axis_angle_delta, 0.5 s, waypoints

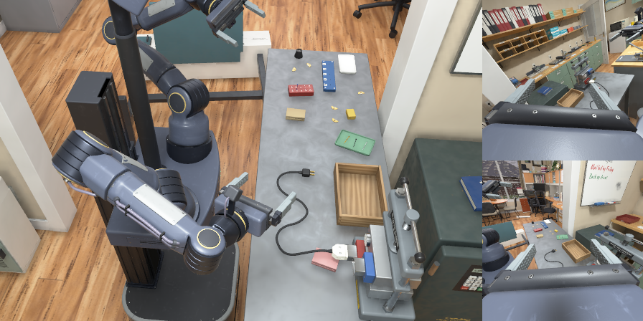R 338 -312 399, 48 86 -20, 88 -47 10, 110. L 253 234 457, 76 -65 -7, -61 -67 -42, 110. Base. Camera 332 -917 1148, -6 67 -74, 100 9 0

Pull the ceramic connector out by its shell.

right position: -0.3 0.0 0.1; rotation: 0.07 -0.98 -0.21 0.1
left position: -0.3 0.0 0.1; rotation: 0.06 -0.98 0.20 0.1
base: 1.3 0.1 0.1
